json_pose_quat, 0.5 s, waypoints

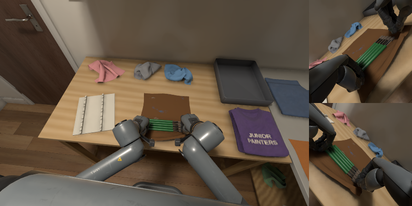R 404 -88 50, 1 -1 -100, 97 25 0, 0, tips 16 45 122, 24 50 125, 6 47 125, -13 48 121. L 383 98 15, -6 0 -100, -99 13 6, 0, tips 18 -45 120, 24 -56 123, 6 -59 123, -14 -60 121. Base. Head 8 55. Camera 121 10 650, 57 8 -82, 14 -99 0
{"right": {"position": [0.404, -0.088, 0.050], "rotation": [0.006, 0.612, 0.791, -0.003], "gripper": 0.000, "thumb": [0.016, 0.045, 0.122], "index": [0.024, 0.050, 0.125], "middle": [0.006, 0.047, 0.125], "ring": [-0.013, 0.048, 0.121]}, "left": {"position": [0.383, 0.098, 0.015], "rotation": [0.023, 0.659, -0.751, -0.020], "gripper": 0.000, "thumb": [0.018, -0.045, 0.120], "index": [0.024, -0.056, 0.123], "middle": [0.006, -0.059, 0.123], "ring": [-0.014, -0.060, 0.121]}, "base": [0.000, 0.000, 0.000], "head": [0.139, 0.961]}

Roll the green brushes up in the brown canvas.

{"right": {"position": [0.404, -0.088, 0.051], "thumb": [0.017, 0.042, 0.123], "index": [0.024, 0.051, 0.125], "middle": [0.006, 0.051, 0.125], "ring": [-0.013, 0.052, 0.121]}, "left": {"position": [0.382, 0.099, 0.014], "rotation": [0.025, 0.659, -0.751, -0.022], "gripper": 0.016, "thumb": [0.017, -0.031, 0.124], "index": [0.026, -0.066, 0.125], "middle": [0.006, -0.062, 0.125], "ring": [-0.014, -0.063, 0.121]}}
